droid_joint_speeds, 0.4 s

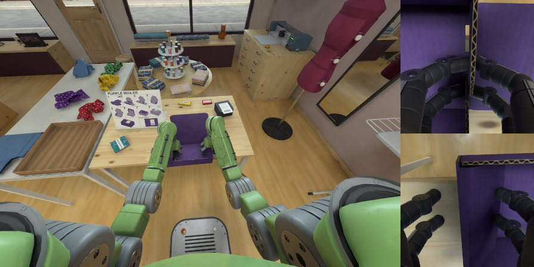R joints -12 8 26 74 130 137 49, 520 -97 49, 0 4 -100, -3 100 4, 62, tips 18 -38 146, 18 40 147, -18 40 146, -18 -39 147. L joints -9 -4 58 40 37 -113 -43, 533 128 21, 2 0 -100, -2 100 0, 0, tips 18 10 147, 18 -4 139, -18 -6 140, -18 7 140. Torso joints 739. Base. Camera 105 -6 779, 61 -4 -79, -7 -100 0

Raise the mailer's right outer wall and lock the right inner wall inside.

[0.02, -0.06, -0.04, 0.12, 0.14, -0.14, 0.09, 0.55, 0.000, 0.010, 0.000, 0.000, 0.003, 0.000, 0.000, 0.003, 0.002, 0.000, 0.013, 0.000, 0.00, 0.00, 0.00, 0.00, 0.00, 0.00, 0.00, 1.00, 0.000, 0.000, 0.000, 0.000, 0.000, 0.000, 0.000, 0.000, 0.000, 0.000, 0.000, 0.000, 0.000, 0.000, 0.000, 0.000]
